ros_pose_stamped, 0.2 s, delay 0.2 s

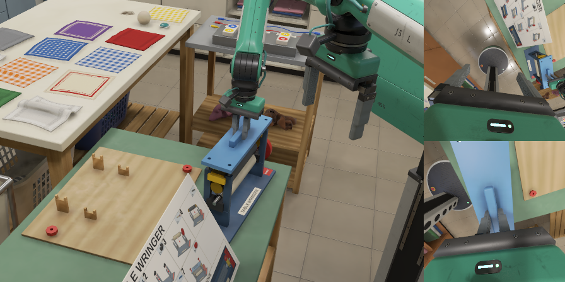R 280 -411 243, 0 -1 -100, 57 -82 1, 18. L 421 57 592, 0 0 -100, 0 -100 0, 110. Base. Camera 952 572 999, -42 -72 -55, -87 48 4
right_pose: {position: {x: 0.2804, y: -0.4108, z: 0.2426}, orientation: {x: 0.954, y: 0.299, z: 0.001, w: 0.003}}
right_gripper: {position: 0.0177}
left_pose: {position: {x: 0.4208, y: 0.0566, z: 0.5923}, orientation: {x: -1.000, y: 0.000, z: 0.001, w: 0.001}}
left_gripper: {position: 0.1100}
base: {forward: 0.0000, left: 0.0000, turn_left: 0.000}

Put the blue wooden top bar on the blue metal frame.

right_pose: {position: {x: 0.2810, y: -0.4108, z: 0.2339}, orientation: {x: 0.954, y: 0.299, z: 0.002, w: 0.003}}
right_gripper: {position: 0.0006}
left_pose: {position: {x: 0.4205, y: 0.0567, z: 0.5924}, orientation: {x: -1.000, y: 0.000, z: 0.001, w: 0.000}}
